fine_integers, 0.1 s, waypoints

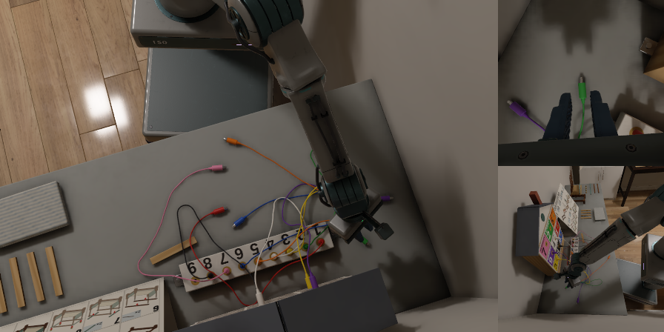R 600 399 78, 27 33 -91, 77 -64 0, 21. Camera 726 166 1309, -21 -1 -98, -3 100 -1
59962,39902,7751,-26266,-12258,-5864,2069

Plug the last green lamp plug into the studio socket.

59832,39793,6396,-26227,-12146,-5879,2069
